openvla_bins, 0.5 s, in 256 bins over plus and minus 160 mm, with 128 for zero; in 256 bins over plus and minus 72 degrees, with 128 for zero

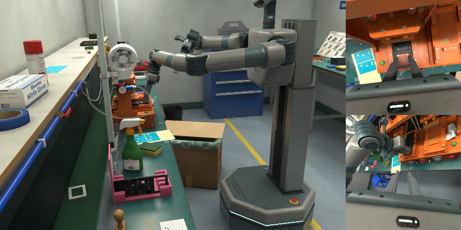R 19 -267 1824, -40 84 -35, -7 35 93, 30. L -158 -79 1757, -28 92 27, -13 -32 94, 35. Base. Camera 632, -3 -94 -33

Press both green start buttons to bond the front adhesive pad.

128 128 128 128 128 128 60 128 128 128 128 128 128 83 128 128 128
